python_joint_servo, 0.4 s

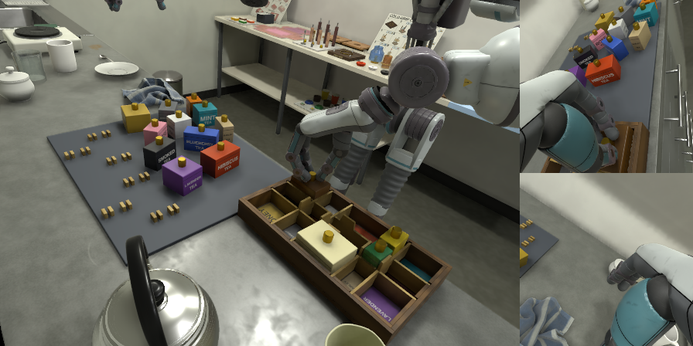R joints 19 68 12 108 66 -79 13, 591 -572 1163, 0 0 -100, 100 0 0, 119, tips 21 -14 152, 30 130 154, 6 130 155. L joints 84 62 -93 119 71 -42 6, 563 154 979, 0 0 -100, -57 82 0, 6, tips 22 -45 153, 34 -70 154, 8 -72 154. Torso joints 555. Base. Camera 1029 478 1339, -57 -59 -56, -76 64 10
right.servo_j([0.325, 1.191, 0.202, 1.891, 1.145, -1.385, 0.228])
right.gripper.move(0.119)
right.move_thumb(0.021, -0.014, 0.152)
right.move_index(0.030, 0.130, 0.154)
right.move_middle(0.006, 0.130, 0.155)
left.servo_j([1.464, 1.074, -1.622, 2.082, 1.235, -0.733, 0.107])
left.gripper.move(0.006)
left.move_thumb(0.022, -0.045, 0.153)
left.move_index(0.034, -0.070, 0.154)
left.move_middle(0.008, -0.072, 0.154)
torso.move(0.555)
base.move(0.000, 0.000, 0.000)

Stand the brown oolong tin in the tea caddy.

left.servo_j([1.465, 1.074, -1.622, 2.083, 1.235, -0.733, 0.107])
left.gripper.move(0.010)
left.move_thumb(0.021, -0.043, 0.153)
left.move_index(0.034, -0.072, 0.155)
left.move_middle(0.008, -0.074, 0.154)
